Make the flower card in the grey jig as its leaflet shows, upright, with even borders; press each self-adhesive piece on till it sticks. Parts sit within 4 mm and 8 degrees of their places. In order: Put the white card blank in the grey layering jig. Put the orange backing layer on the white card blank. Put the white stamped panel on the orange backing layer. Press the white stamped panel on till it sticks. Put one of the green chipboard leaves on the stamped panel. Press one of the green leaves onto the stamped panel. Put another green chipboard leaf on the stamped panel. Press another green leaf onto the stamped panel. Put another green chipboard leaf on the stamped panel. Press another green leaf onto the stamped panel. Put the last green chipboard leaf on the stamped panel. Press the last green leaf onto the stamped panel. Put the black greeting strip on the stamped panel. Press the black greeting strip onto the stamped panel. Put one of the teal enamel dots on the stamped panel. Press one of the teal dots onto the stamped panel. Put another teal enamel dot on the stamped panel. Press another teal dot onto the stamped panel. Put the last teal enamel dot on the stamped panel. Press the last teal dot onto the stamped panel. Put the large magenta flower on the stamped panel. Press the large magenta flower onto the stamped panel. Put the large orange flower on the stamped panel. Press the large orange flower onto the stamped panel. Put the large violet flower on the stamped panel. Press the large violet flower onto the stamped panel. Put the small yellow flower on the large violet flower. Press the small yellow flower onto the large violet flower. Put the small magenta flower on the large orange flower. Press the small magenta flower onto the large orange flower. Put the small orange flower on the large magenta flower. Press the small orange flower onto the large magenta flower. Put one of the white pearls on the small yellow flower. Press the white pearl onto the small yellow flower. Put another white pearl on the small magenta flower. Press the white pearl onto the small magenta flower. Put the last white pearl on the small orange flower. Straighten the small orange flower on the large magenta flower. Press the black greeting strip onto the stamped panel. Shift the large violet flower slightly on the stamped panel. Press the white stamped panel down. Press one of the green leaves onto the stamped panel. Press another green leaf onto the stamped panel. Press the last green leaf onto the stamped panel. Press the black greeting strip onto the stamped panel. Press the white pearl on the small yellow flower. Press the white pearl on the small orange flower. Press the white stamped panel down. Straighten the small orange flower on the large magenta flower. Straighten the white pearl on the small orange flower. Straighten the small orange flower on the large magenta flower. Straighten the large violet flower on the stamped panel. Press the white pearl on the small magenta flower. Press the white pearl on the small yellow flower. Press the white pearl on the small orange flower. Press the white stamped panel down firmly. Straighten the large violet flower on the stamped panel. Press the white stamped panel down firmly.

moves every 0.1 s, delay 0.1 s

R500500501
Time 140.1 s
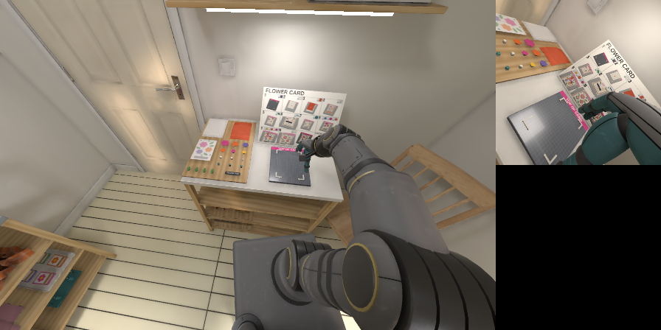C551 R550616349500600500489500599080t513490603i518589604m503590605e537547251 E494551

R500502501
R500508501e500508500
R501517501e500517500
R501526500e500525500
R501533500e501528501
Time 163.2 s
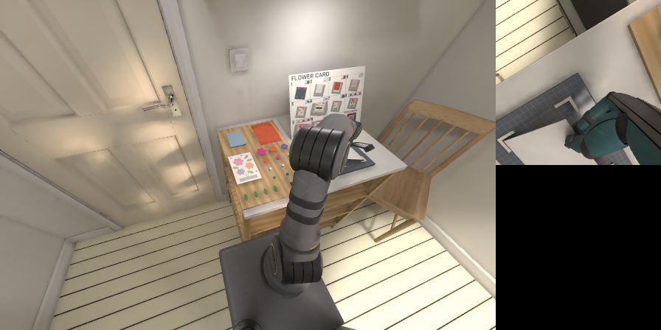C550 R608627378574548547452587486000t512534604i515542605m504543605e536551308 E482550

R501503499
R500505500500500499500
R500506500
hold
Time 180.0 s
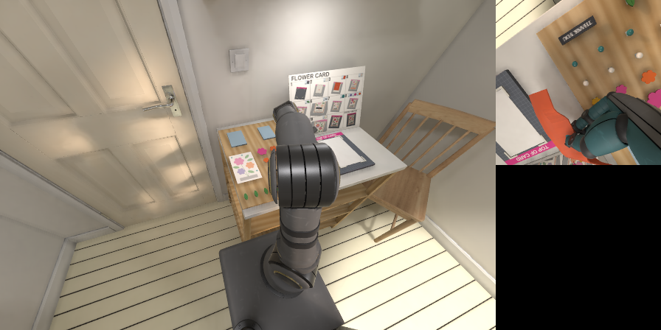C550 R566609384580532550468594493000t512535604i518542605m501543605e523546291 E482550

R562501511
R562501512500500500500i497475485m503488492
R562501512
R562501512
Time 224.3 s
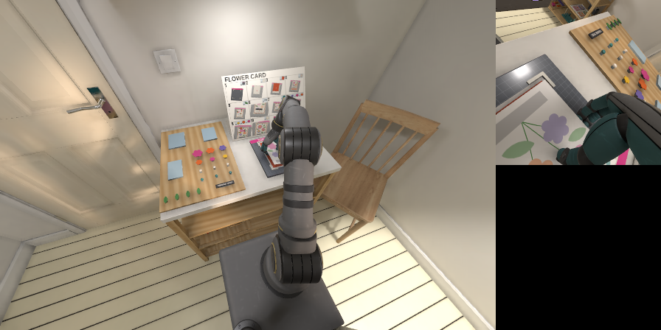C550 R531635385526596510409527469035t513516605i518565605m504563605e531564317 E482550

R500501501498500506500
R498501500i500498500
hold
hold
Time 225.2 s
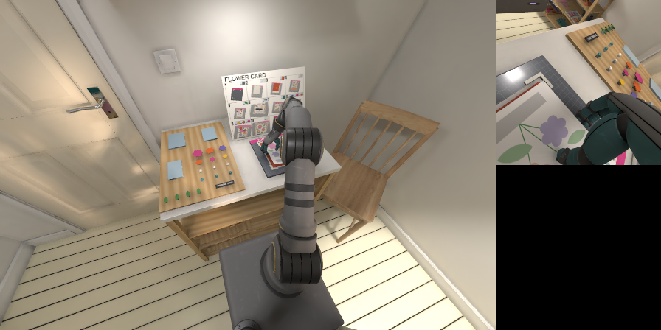C550 R530636385519598508407521469033t513516605i518562605m504563605e533565318 E482550

Ri499501500
hold
R499500500
hold
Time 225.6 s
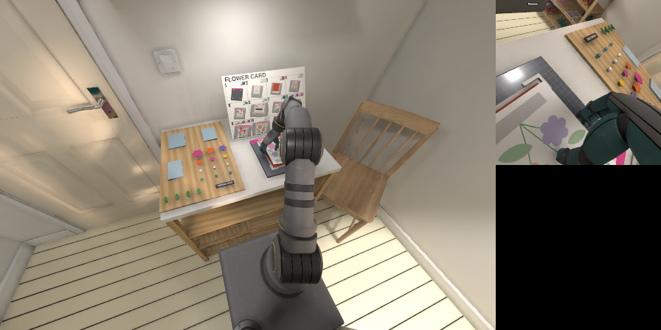C550 R529636385519598508407521469034t513516605i517562605m504563605e532565317 E482550

hold
Ri501500500
hold
R501500500500499500500
R502500500500498500500
R503500501500497500500
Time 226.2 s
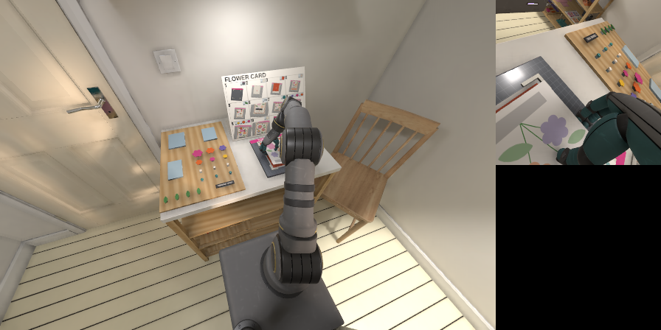C550 R529636385519598508407521468034t513516605i518563605m504563605e532565317 E482550

R503500501499496500500
hold
hold
R501500500i500501500
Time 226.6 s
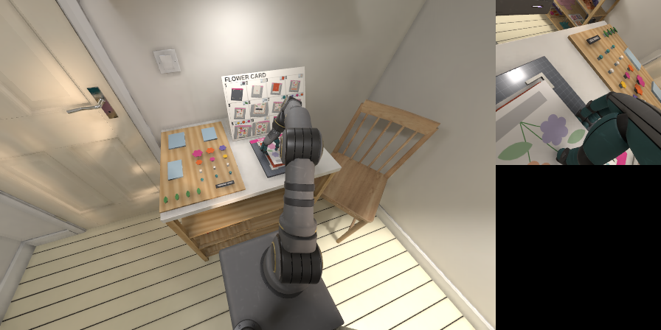C550 R530636385519598508409521465034t513516605i518563605m504563605e533566318 E482550

hold
hold
R500499500502500496500
R499498500503500493500
R497498499
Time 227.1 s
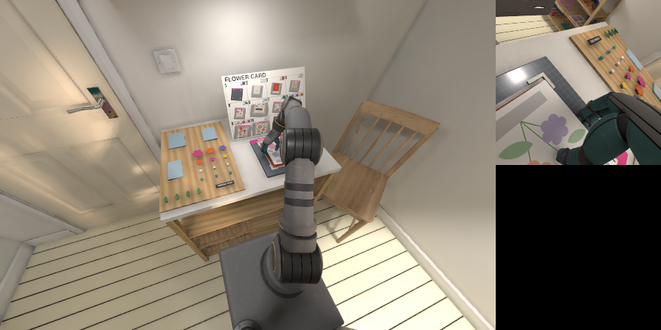C550 R530636385520598509409521464034t513516605i518563605m504563605e532566318 E482550

R496499499i500499500
hold
hold
hold
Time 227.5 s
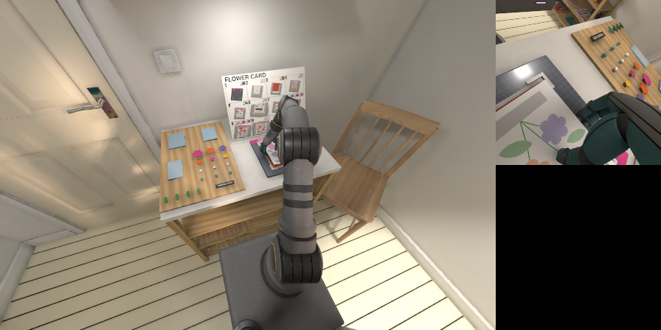C550 R527635387525596511410527465034t513516605i518563605m504563605e529564319 E482550

hold
R501500500499500503500i499500500
R502500500498500506500
R504501501497500508500
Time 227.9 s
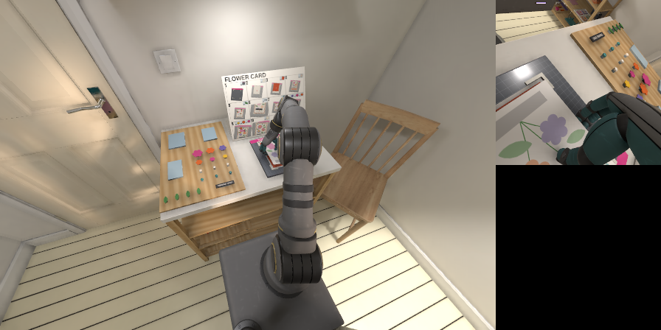C550 R527635387524597510410526465034t513516605i517563605m504563605e529564319 E482550

R504501501497500509500
R503501501498500507500
Ri501499500
hold
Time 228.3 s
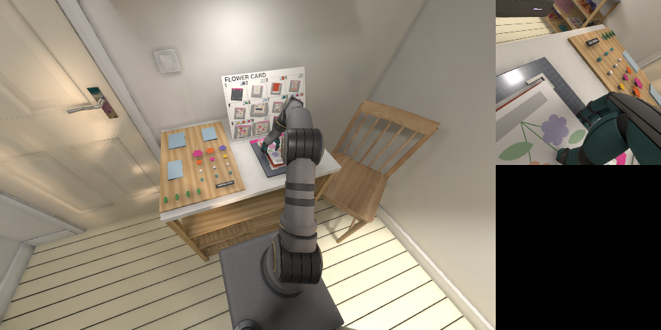C550 R530636385515599508408517464034t513516605i517563605m504563605e533566319 E482550

hold
hold
R500501500499500503500t500498500i500502500m500502500
R499501500498500506500t499497500i500503500
R499502500497500508500t499496500i500504500m500503500
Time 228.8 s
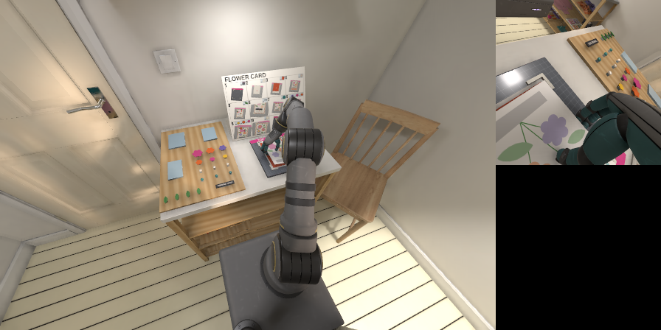C550 R530636385514599507408516464035t513516605i518563605m504563605e534567319 E482550

R499502500497500509500t499496500i500504500
R499501500497500507500t500498500i500501500
hold
Rt500501500
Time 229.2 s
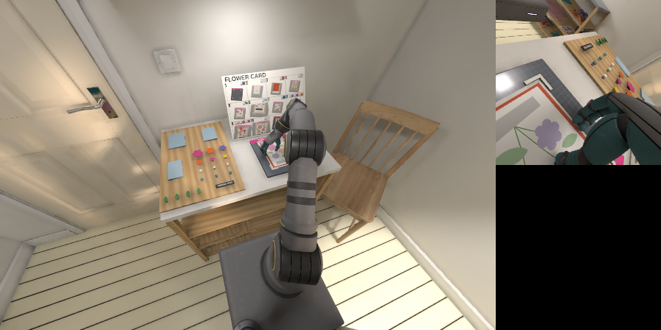C550 R529637385506600504407507464042t512512605i518567605m504566605e536569321 E482550

R500500500500500501500
hold
hold
hold
R501499500499500503500
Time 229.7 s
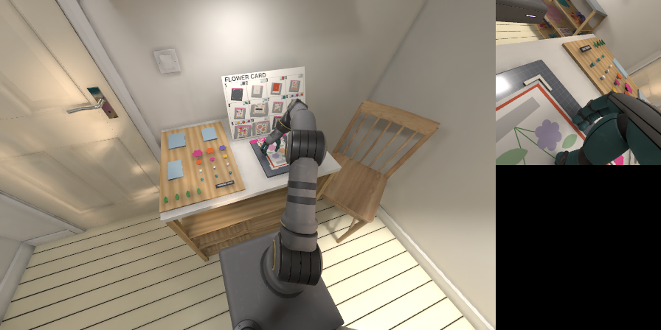C550 R529637385504600504407505464041t512513605i518566605m504566605e537569321 E482550

R501499500498500506500
R502499501497500509500
R502499501497500510500
R500499501
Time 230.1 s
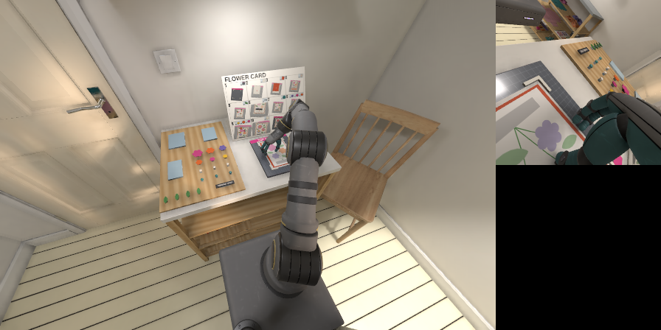C550 R529636385499600502407500464041t512513605i518566605m504566605e538571322 E482550

R499500500
R498500500499500502500
R498500500
hold
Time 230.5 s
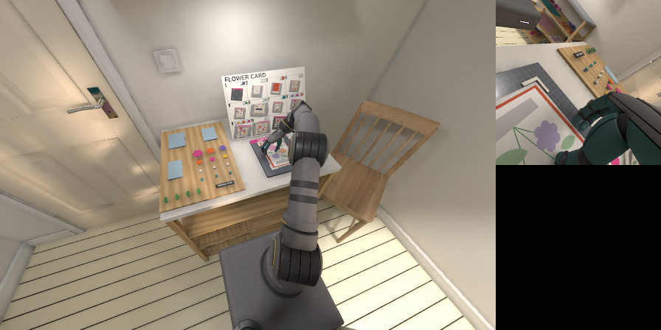C550 R529636385493600500407494464041t512513605i518566605m504566605e540573323 E482550

hold
hold
hold
R499500500
Rt501500500
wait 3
R500502501499500502500
R501503501499500504500
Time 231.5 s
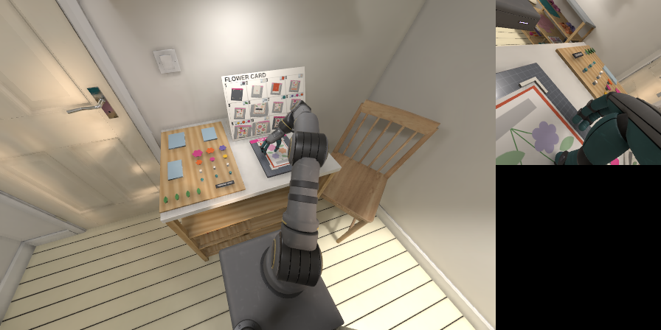C550 R528636385493600500407493464041t513512605i518566605m504566605e540573323 E482550

R502505501498500505500
R502506501498500506500t500501500
R502507501
hold
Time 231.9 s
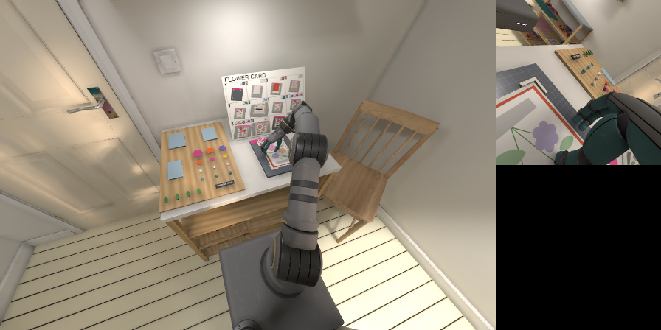C550 R529636385489599499407489464041t513513604i518566605m504566605e541575324 E482550

Rt499499500
hold
hold
R498493499e496498499
R495481497t500498501
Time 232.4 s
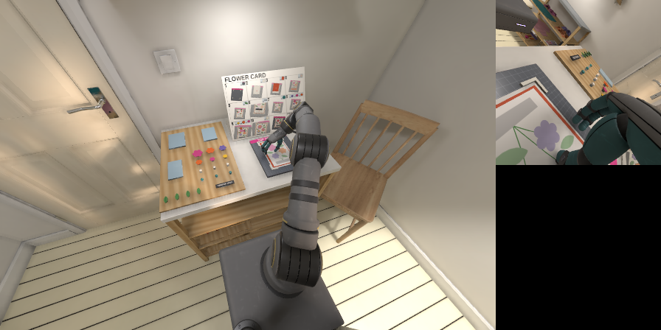C549 R529636385487599498408488464039t513514604i518566605m504566605e542575324 E482550

R482473488500500500500t500498501
R468473477500501499500
R454481466500501498500t500501500
R446489460500501497500t500501500
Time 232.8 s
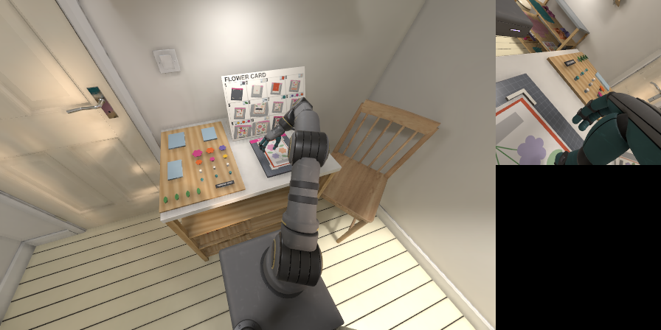C550 R525630382487599498407487465042t512512605i518566605m504566605e538570321 E482550

R442494456500501497500
R440496455500501497500
R439497455500501497500
R440498455500501496500
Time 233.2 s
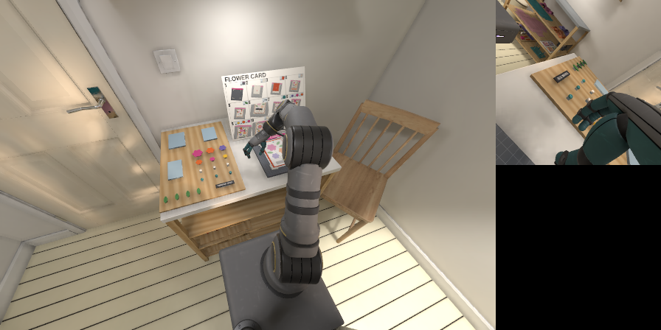C550 R505626372490600499407491466041t513513605i518566605m504566605e529556311 E482550

R440498455500501496500
R440498455500502497500
R439498455500502497500
R440498455500501497500
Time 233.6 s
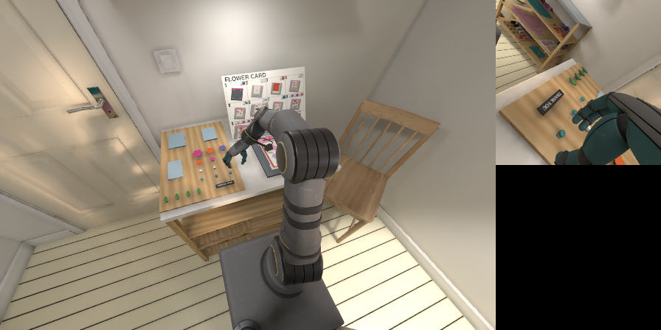C550 R486626358495600499406495467041t513513605i518566605m504566605e525550299 E482550

R440498455501501497500
R440500456501501497500
R440509461
R443518468500501499500
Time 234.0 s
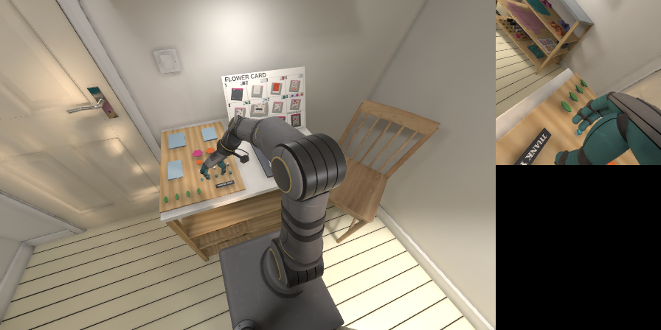C550 R467625344499600500405499469041t513513605i518566605m504566605e522547291 E482550

R458518479
hold
R491505496500500500500
hold
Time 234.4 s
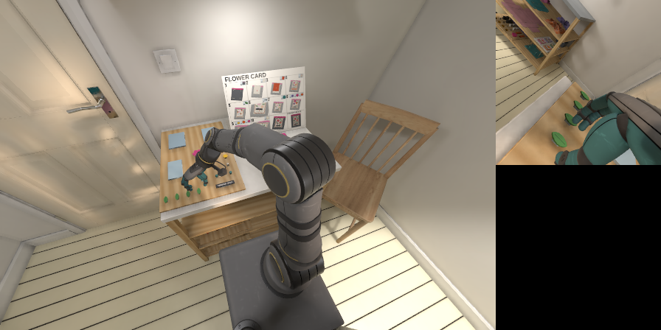C550 R452630336500600500405500469041t513513605i518566605m504566605e519547291 E482550

R500500500
hold
hold
Rt500497500i499503500m500496498
Rt500491501i498511501m500483489
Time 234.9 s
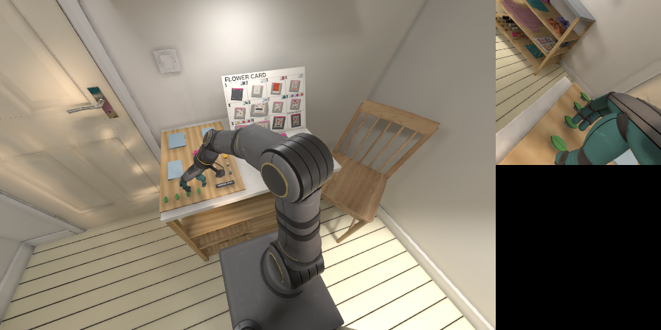C550 R452631335500600500405500469041t513513605i518566605m504566605e518548292 E482550

Rt500483500i496516500m501472473
Rt500480499i496517499m501476465
Rt500485498i497513498m501487472
Rm501497483
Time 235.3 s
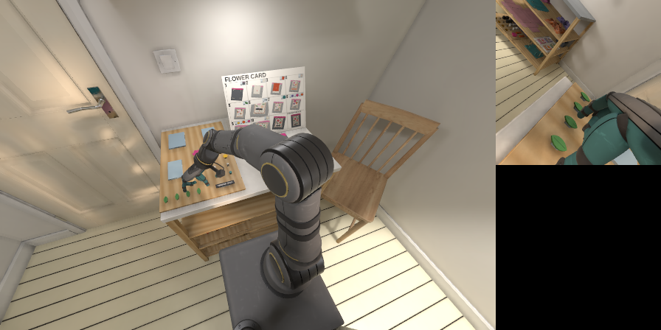C550 R452631335500600500405500469054t512495605i514584605m505538575e518548292 E482550

Rm501499492
hold
Rt500502501i499497501m500500498
R501502501t500507501i499492499
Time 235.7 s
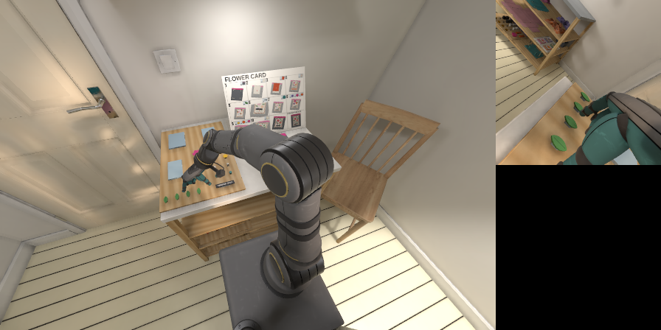C550 R452631335500600500405500469059t512490603i513587605m506536563e518548292 E482550

R501505501t501510497i500488492
R501507501t500511494i500489489
R501508501i500490487
Ri501490492
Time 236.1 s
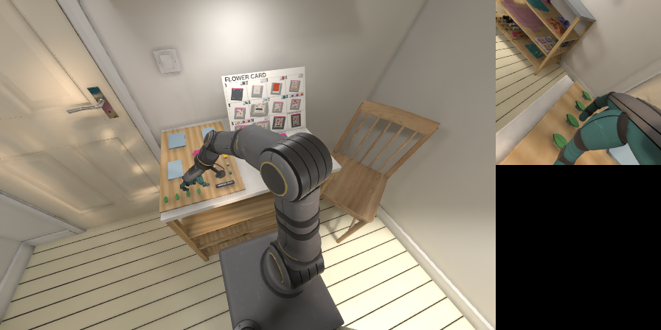C550 R452632335500600500405500469039t513503602i513573597m505537563e518548292 E482550

Rt497498492i501490496
Rt499497490i501490499
Rt499500487i500495500
Rt500506492i501496501
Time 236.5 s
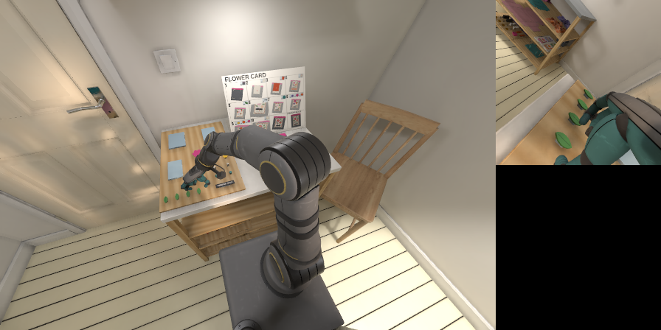C550 R452633336500600500405500469029t513506597i514561591m505537563e518548293 E482550

Rt501510495i500498500
Rt501511497
Rt500506499
hold
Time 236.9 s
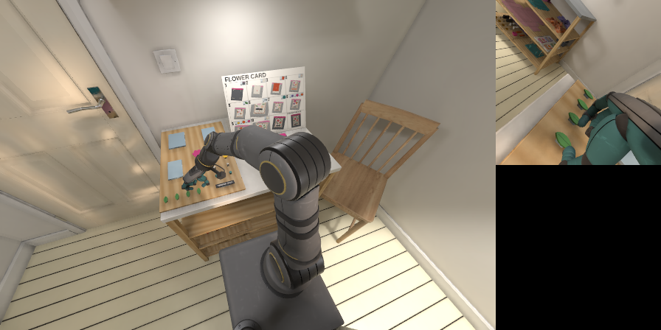C550 R452633336500600500405500469018t514516591i514558591m505537563e518548293 E482550

Rt500501500
Rt501503500
Rt500501499i500498499m500500499
Rt500505498i501494498m500500498
Rt500501500i500499500m500500499
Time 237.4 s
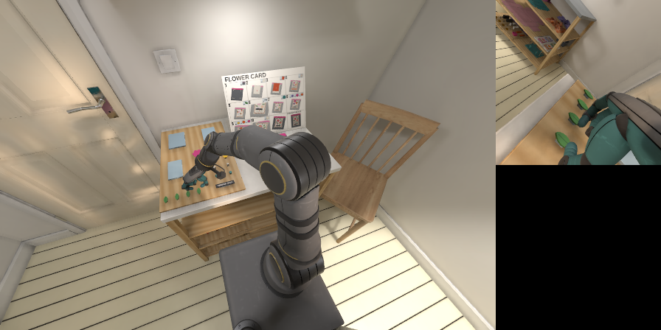C550 R452633336500600500405500469015t514520590i514557591m505537562e518548293 E482550

Rt500504499i500497499m500500499
Rt500499501i499503501m500500501
hold
hold
hold
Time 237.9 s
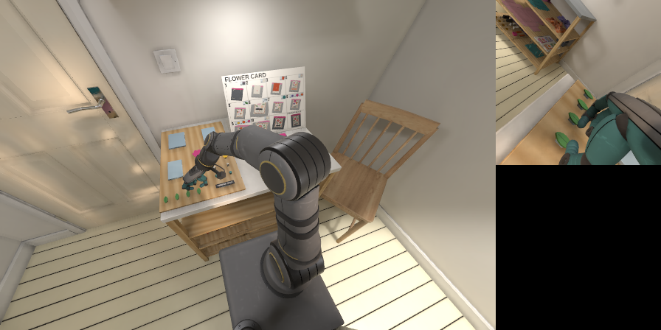C550 R452633336500600500405500469012t514522590i514556591m505536562e518548293 E482550

hold
R501500501
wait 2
R501507501
R501514500
R501516500
R501514500
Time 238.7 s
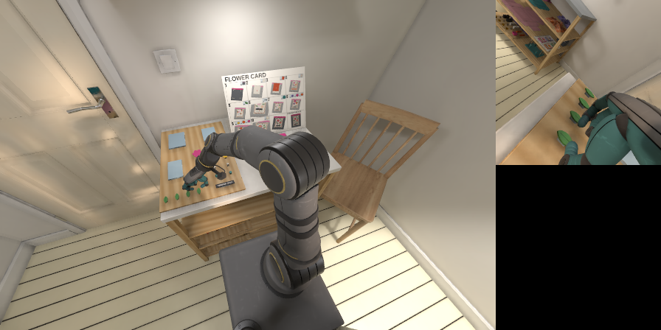C550 R452634336500600500405500469013t514521590i514557591m505537562e518548294 E482550

hold
hold
R500502500
Rt500503500i500498500
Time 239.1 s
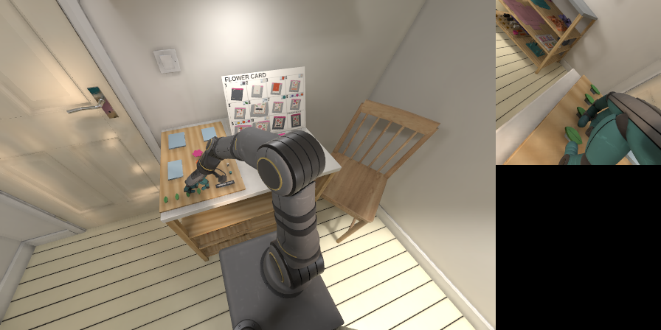C550 R452639336500600500405500469013t514521590i514557591m505537562e517549295 E482550

Rt501505500i501495500
hold
Ri501495500
Rt500502500i500495500
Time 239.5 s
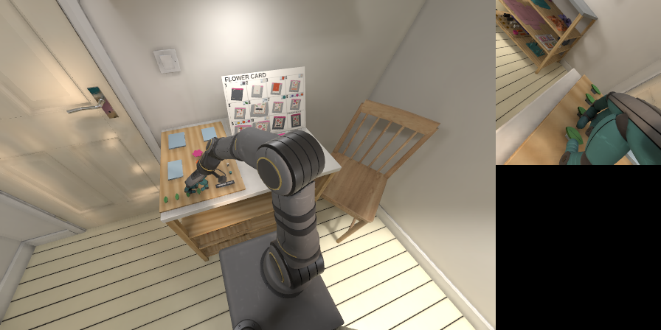C550 R452639336500600500405500469008t514524590i515554591m505537562e517549295 E482550

hold
Rt500502500i500495500
Rt500502500i500497500
Rt500503500i500501500
R501500501t500500499i500498499
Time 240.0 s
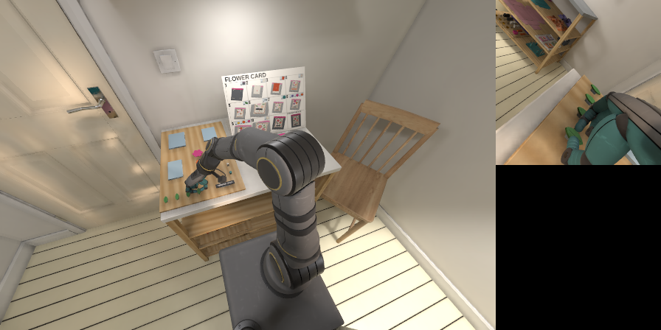C550 R452639336500600500405500469003t515527591i515549592m505537562e517549295 E482550

R501500501t500502498i501496498m500500498
Rm500500497
Rt500503499i501495498
Rm500500497
Rm500500497
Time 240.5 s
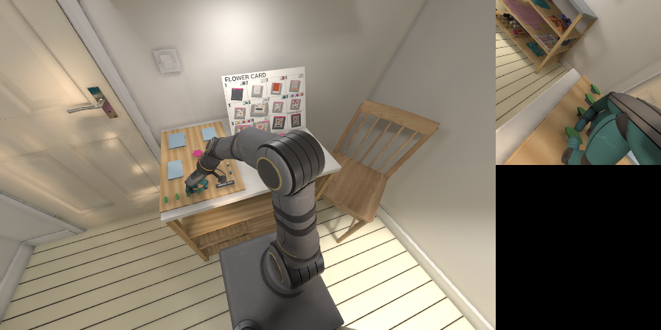C550 R452639336500600500405500469003t515527590i515549592m505537559e517549295 E482550

hold
Rm500500497
hold
hold
R501496501
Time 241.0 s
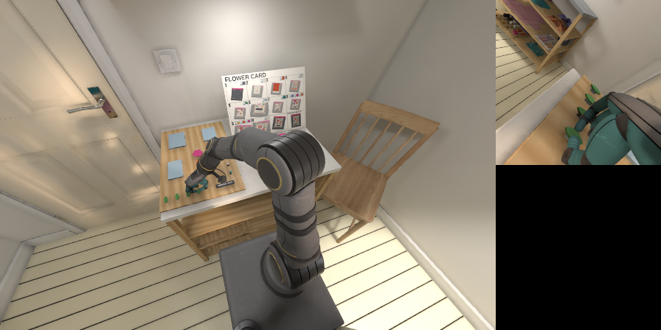C550 R452639336500600500405500469003t515527590i515549592m505537555e517549295 E482550

R501492501
R501489501
R504487502500501500500t501503499m500501500
R516484508500506500500t501502499i501497499
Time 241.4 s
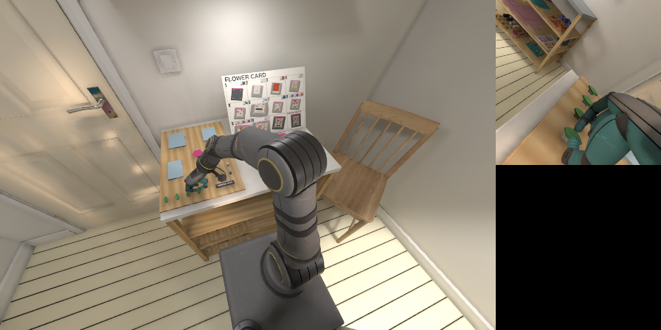C550 R452637336500600500405500469003t514527591i515548592m505537555e517549295 E482550

R531482516500511500500i500497499m500500501
R539486520499517500500m500500502
R541491522499522500500
R539496521500525500500
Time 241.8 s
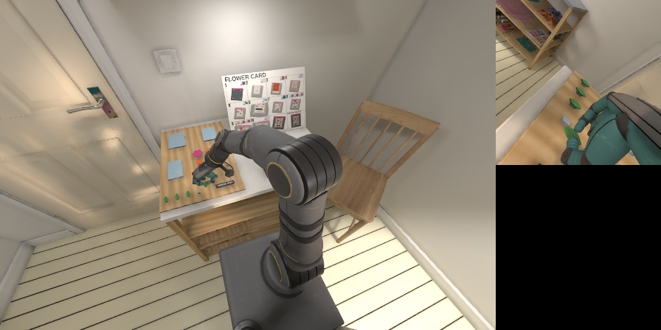C550 R459632339500600500402500479003t515526591i515548592m505537556e521547290 E482550

R538499520500526500500
R538500519500526500500
R537500519500526500500
R537500520500526500500
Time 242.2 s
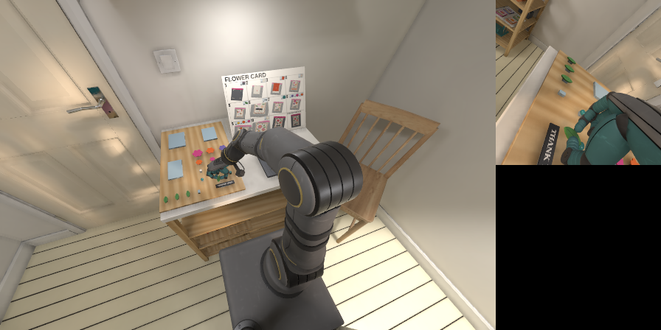C550 R473631346500600500400500509003t515526591i515548592m505537557e524545285 E482550

R537499520500526500500
R537500520500527500500
R537500519500527500500
R537500519500526500500
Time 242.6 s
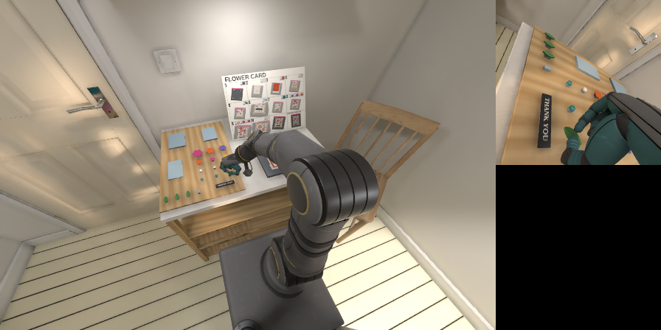C550 R484631353499600500407499538003t515526591i515548592m505537557e526544281 E482550

R537500519500526499500
R537500519500526499500
R536500520500526499500
R536499520500526500500
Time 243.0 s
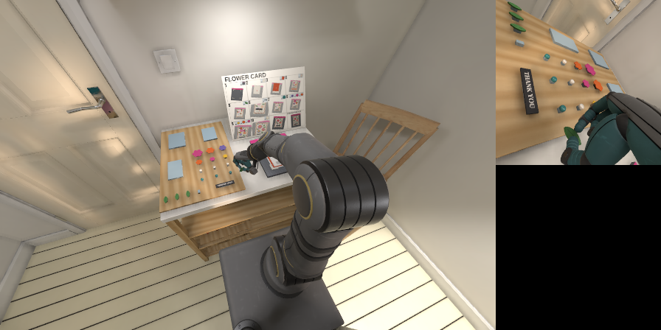C550 R496631358500600500422500562003t515526591i515548592m505537557e528544279 E482550

R537500520500527500500
R537500519500527500500
R537500519500526500500
R537500519500526500500
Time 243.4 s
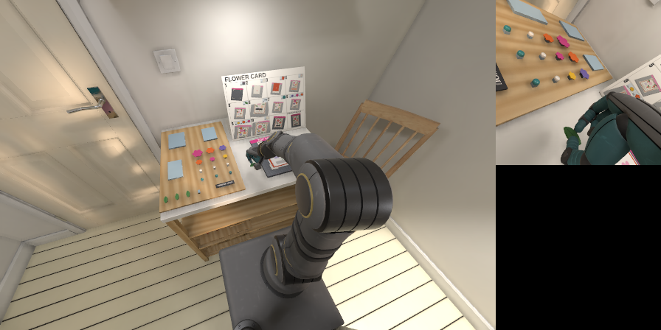C550 R507631364499600500443500582003t515526591i515548592m505537557e528544278 E482550

R536500520500526500500
R537500520500526499500
R537500520501526499500
R537499520501527499500
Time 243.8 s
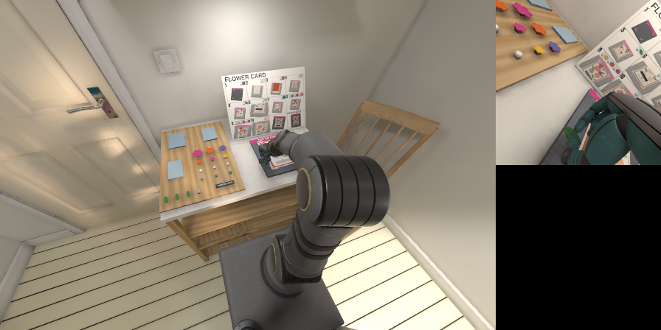C550 R519632371499600499468500595003t515526591i515548592m505537557e529544280 E482550

R537500520500527500500
R536500520500527500500
R538501520500526500500
R542507523501524500500
